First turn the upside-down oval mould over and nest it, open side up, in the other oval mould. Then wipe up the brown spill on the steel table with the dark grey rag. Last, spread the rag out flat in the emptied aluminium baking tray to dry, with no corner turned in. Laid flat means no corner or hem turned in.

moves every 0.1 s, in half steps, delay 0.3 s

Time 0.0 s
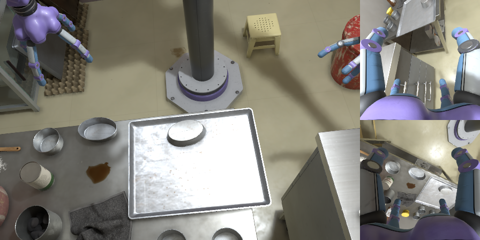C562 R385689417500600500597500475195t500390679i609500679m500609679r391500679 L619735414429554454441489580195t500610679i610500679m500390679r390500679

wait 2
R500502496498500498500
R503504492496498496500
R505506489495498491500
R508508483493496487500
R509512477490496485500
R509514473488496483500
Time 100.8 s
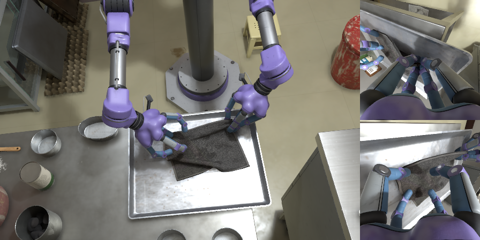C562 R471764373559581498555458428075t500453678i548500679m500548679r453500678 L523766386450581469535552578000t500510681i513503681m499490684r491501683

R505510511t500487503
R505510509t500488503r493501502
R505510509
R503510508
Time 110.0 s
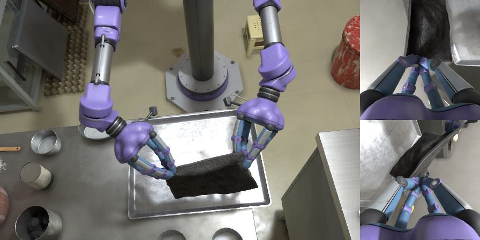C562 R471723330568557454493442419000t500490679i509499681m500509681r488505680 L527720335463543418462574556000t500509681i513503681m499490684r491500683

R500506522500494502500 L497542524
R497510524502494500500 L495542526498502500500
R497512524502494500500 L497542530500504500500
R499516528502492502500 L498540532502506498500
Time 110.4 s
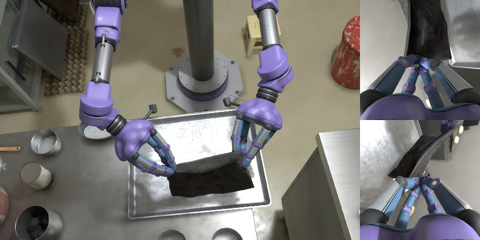C562 R471724333568558455495443418000t500490679i509499681m500509681r488505680 L527726339463542417462574555000t500509681i513503681m499490684r491500683

R499516530502492502500 L498538532504506496500
R498518532502492502500 L496534534504508496500
R498518532504492502500 L496534536506510497500
R498522534504492502500 L498530536507512495500
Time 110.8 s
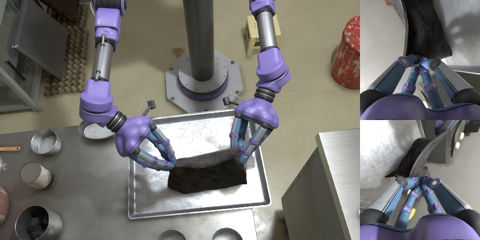C562 R470726338569560459500443418000t500490679i509499681m500509681r488505680 L526735345461543418464574556000t500509681i513503681m499490684r491500683

R496522534504492502500 L498526536507514493500
R496526536506492503500 L498526536509516493500
R498524534506492503500 L500524536509516493500
R498530536506494503500 L500524538509518491500
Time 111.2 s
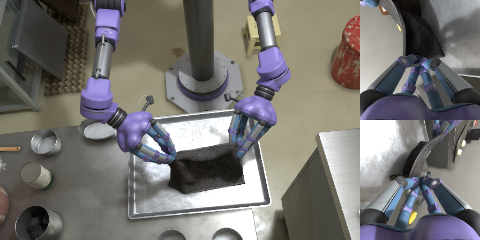C562 R470730345570562464506445417000t500490679i509499681m500509681r488505680 L525742352457548423470573562000t500509681i513503681m499490684r491500683

R496530536506494503500 L500524538509518491500
R496532536506494503500 L500520536509518489500
R496532534506494503500 L498522536511520489500
R496536536506494503500 L496522538512520487500
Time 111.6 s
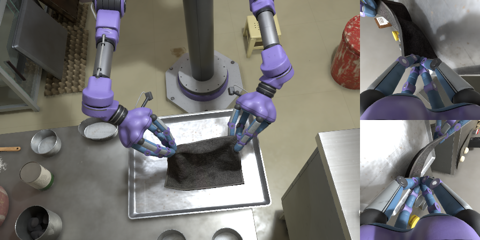C562 R469736353570564470511448415000t500490679i509499681m500509681r488505680 L524748361452555432482570569000t500509681i513503681m499490684r491500683

R496538534508494503500 L498522536510520487500
R496540534508494503500 L498522538510520487500
R496542534508496503500 L498524536510522485500
R496546536508496503500 L498526538510524485500
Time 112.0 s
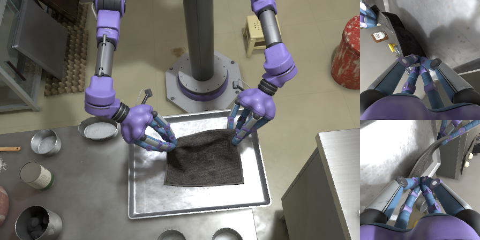C562 R469742360570567475515451414000t500490679i509499681m500509681r488505680 L524752368448562442496566575000t500510681i513503681m499490684r491500683

R496548536508496503500 L498528538508526485500
R498548534508496503500 L500530538508524487500
R497546530506496501500 L498528536508522487500
R497542526506496501500 L496524532507518489500
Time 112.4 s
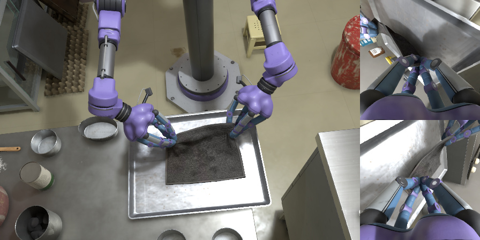C562 R468753369569570482520457412000t500490679i509499681m500509681r488505680 L524758378447572456517560578000t500510681i513503681m499490684r491500683

R498536520 L497520524505514493500
R501522512504498500500 L500516516502510496500
R499514508 L501510510502506498500
R500506502
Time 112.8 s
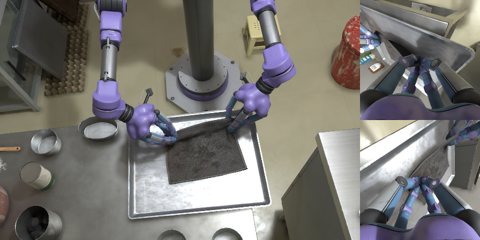C562 R467763376569571487523462410000t500490679i509499681m500509681r488505680 L523764386448579468535554577000t500510681i513503681m499490684r491500683

hold
hold
hold
R502502496491488505500t500520486i469501477m500470477r533496476 L500498502500500498500t500475483i466497475m501541473r539500474
